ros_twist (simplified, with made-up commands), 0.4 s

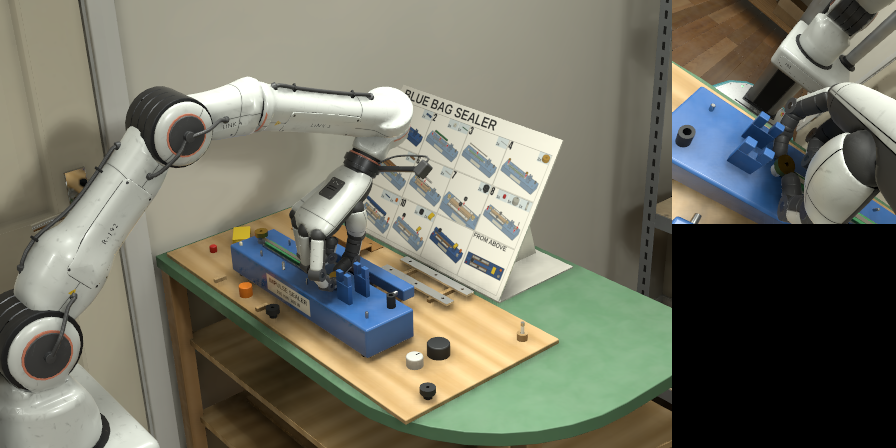R 583 -10 77, -2 0 -100, -100 0 2, 0, tips 12 51 155, 38 82 157, 9 63 98, -14 58 88, -31 57 79. Base. Camera -321 -1293 960, 52 73 -44, 80 -60 -5

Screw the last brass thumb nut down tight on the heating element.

twist: {linear: {x: 0.000, y: 0.000, z: 0.000}, angular: {x: 0.00, y: 0.00, z: 0.00}}
gripper: {position: 0.000}
thumb: {thumb_x: 0.020, thumb_y: -0.007, thumb_z: -0.003}
index: {index_x: -0.017, index_y: 0.007, index_z: 0.000}
middle: {middle_x: 0.000, middle_y: 0.000, middle_z: 0.003}
ring: {ring_x: 0.000, ring_y: 0.000, ring_z: 0.000}
little: {little_x: 0.002, little_y: 0.000, little_z: 0.002}
cmd_vel: {linear: {x: 0.000, y: 0.000}, angular: {z: 0.000}}
